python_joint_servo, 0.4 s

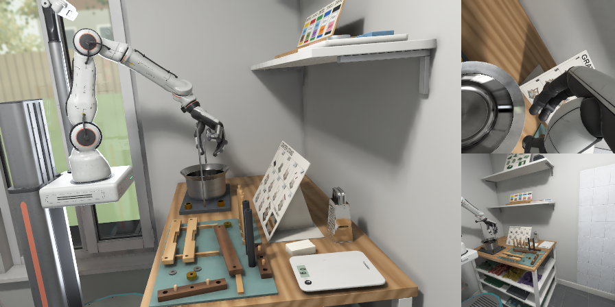R joints -22 4 122 -50 43 25, 540 100 243, -13 -35 -93, 98 10 -18, 38, tips 22 37 176, 34 96 178, 9 96 178, -14 57 94, -30 55 84. Torso joints 586. Base. Camera 591 -1390 554, 3 98 -21, 100 -5 -8
arm.servo_j([-0.381, 0.064, 2.136, -0.875, 0.753, 0.430])
arm.gripper.move(0.038)
arm.move_thumb(0.022, 0.037, 0.176)
arm.move_index(0.034, 0.096, 0.178)
arm.move_middle(0.009, 0.096, 0.178)
arm.move_ring(-0.014, 0.057, 0.094)
arm.move_little(-0.030, 0.055, 0.084)
torso.move(0.586)
base.move(0.000, 0.000, 0.000)

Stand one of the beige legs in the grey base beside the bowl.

arm.servo_j([-0.223, 0.103, 2.063, -0.596, 0.689, -0.008])
arm.move_thumb(0.021, 0.037, 0.176)
arm.move_ring(-0.014, 0.057, 0.093)
